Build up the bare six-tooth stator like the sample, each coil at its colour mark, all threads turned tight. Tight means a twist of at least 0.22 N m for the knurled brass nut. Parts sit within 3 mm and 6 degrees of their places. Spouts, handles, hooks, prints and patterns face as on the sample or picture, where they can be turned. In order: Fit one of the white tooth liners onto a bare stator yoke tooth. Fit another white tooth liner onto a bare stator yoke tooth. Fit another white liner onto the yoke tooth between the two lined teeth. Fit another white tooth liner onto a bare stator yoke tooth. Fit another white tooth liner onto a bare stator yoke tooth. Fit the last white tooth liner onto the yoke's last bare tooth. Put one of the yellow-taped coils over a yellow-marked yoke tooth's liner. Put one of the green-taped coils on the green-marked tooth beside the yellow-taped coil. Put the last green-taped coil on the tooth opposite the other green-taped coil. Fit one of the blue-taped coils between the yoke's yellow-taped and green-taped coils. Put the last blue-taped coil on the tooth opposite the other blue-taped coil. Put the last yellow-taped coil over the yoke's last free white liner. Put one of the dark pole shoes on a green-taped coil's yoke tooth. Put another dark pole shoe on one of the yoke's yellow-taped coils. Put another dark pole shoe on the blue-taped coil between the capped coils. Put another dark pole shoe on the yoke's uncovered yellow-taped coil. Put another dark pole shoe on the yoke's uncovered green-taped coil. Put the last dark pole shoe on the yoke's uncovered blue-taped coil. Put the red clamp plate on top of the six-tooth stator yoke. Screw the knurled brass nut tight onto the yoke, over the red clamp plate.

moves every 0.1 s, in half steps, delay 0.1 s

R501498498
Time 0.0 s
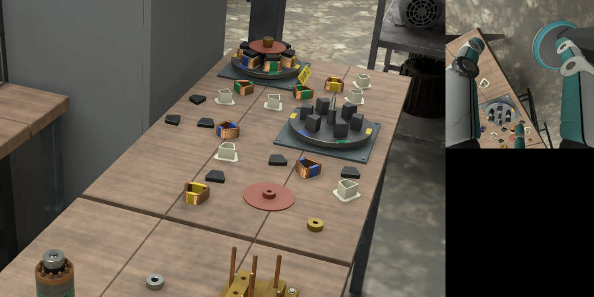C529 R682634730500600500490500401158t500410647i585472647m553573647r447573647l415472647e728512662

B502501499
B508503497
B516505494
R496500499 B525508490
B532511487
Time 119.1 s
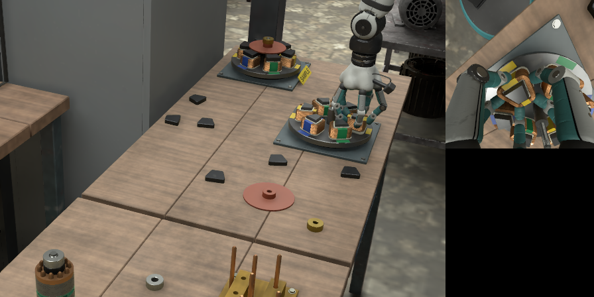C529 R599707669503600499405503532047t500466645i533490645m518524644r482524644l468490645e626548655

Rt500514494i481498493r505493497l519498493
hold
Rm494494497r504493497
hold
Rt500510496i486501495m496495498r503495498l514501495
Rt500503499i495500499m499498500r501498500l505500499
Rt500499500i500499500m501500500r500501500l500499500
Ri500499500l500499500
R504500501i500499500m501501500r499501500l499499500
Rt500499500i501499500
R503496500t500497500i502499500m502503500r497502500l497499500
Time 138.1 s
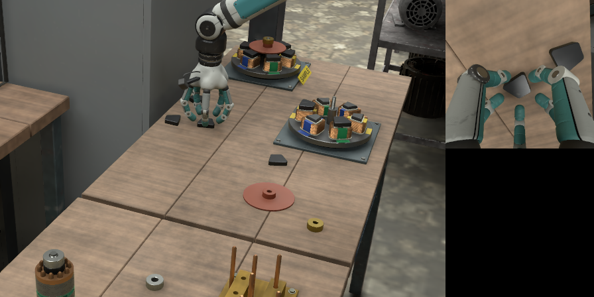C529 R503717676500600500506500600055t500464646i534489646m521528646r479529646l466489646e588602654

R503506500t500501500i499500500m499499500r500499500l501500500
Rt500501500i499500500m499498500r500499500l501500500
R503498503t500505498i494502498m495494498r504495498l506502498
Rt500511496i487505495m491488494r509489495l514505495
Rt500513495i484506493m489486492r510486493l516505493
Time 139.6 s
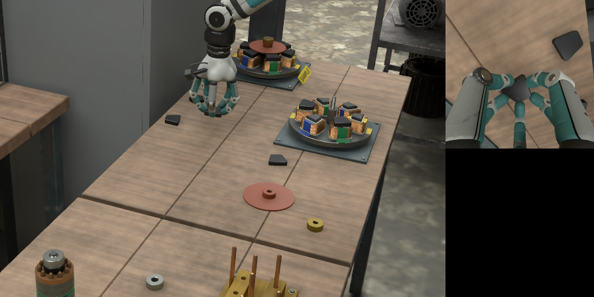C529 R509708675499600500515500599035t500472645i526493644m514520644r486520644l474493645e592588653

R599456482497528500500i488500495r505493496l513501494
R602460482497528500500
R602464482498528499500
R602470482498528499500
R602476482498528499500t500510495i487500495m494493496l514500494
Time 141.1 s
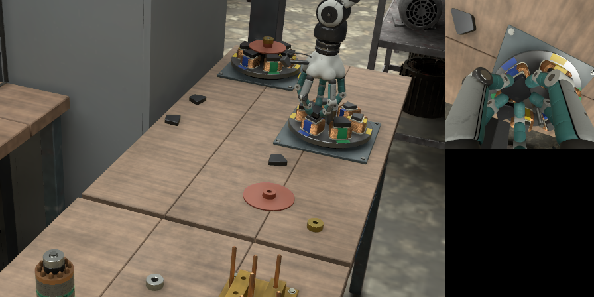C529 R572699663497600498574503567035t500472645i526492644m514519644r486520643l474492645e623548648

hold
R502498501500500500500
hold
hold
R502502501i486498495m495493497l514499494
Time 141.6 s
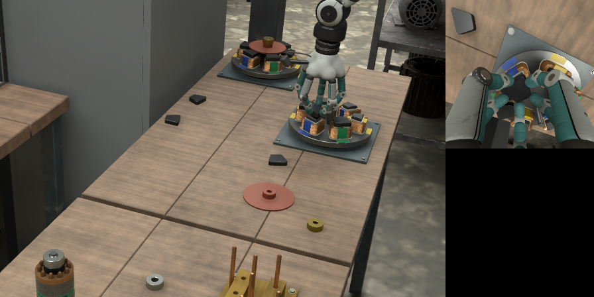C529 R572698663498600498574503567035t500472645i525492644m514519644r486520644l474492645e623548648

R502508501497498500500
R502512501
R502512501
R502512501
R503510500i486499493m495494496r504495497l515499494
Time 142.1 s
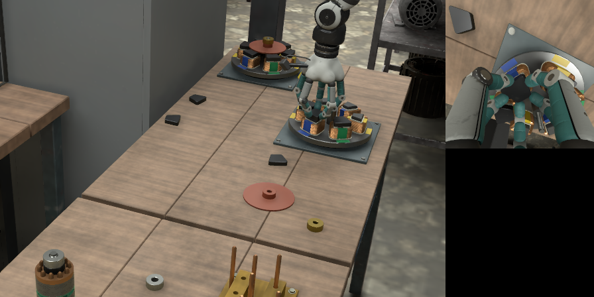C529 R572701663498600497574504568035t500471645i526492645m515519644r486520643l474492645e621549649

R502506501
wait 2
R503500500t500509496i490500496m496496498r503496498l511500495
R503498500t500503499i496500499m499499500r501499500l504500499
Rt500499500i500499500m501500500r500501500l499500500
Ri500499500
Rt500499500i500499500m500500499r500501500
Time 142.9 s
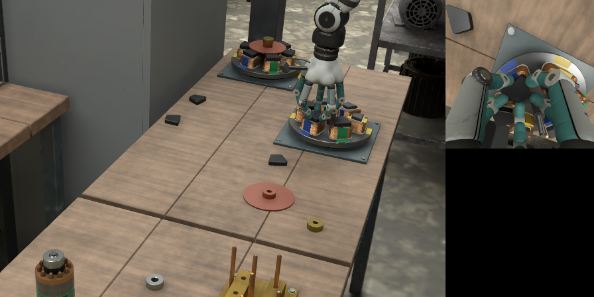C529 R572702663498600497574504568038t500470645i527492645m515520644r485521644l472492645e620550649

R502494501t500499500i500499500m500501500r499501500l499499500
R502474501t500497500i502499500m501503500r498502500l497498500
R501452498t500499500i501499500m501501500r499501500l499499500
R498444493500504500500t500498500i504499500m504505501r497504501l497498500
R489448482501508498500t500498501i504498501m504505502r496505502l497499501
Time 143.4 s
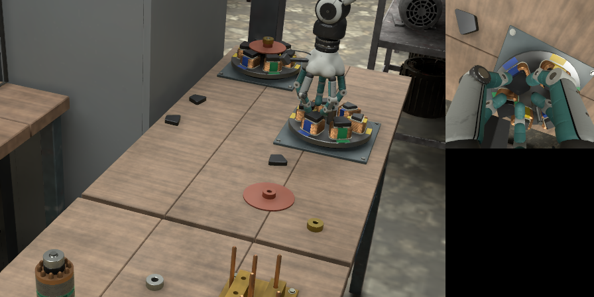C529 R572696663497600497574504567042t500468645i528491645m516522644r484523644l470491645e624547648

R475470465501512498500t500497501i505498501m504506502r496505502l496499501
R461494451501516498500r497504502l497499501
R454514443501518498500l498499501
R453530439501516498500i501500501
R452542436500516500500i501500501m501501500
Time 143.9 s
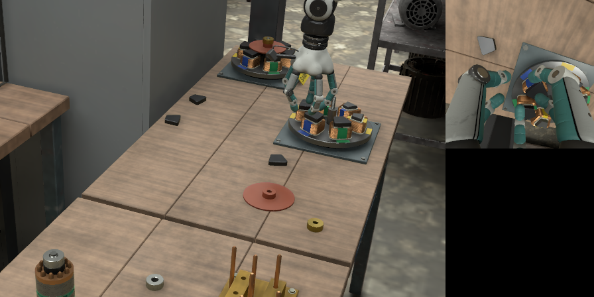C529 R562693651499600499582502557054t500465646i533489646m520528646r480528646l466489646e623546641

R453548439500516500500
R456550441500516500500
R459548447500516500500
R470542461500514500500
R485534477502510501500
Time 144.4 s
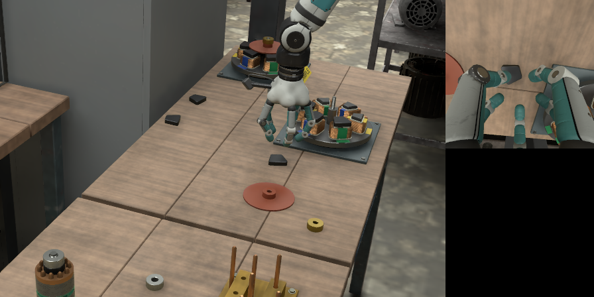C529 R549706634500600500590500543055t500465646i534489647m521529646r479528647l466489647e608558634

R495518490500506503500
R501504498499502502500
hold
hold
R502510501
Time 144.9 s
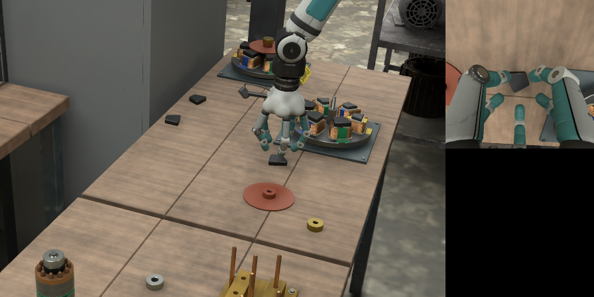C529 R548710632500600500592500540055t500465646i534489647m521529646r479528647l466489647e604562632

R502524501
R502532501
R502534501t500501500i498501500m499499500r501499500l502501500
R502526501t500501500i499500500m499500500l501500500
R502516501t500504499i494502498m496496499r504495498l506502498
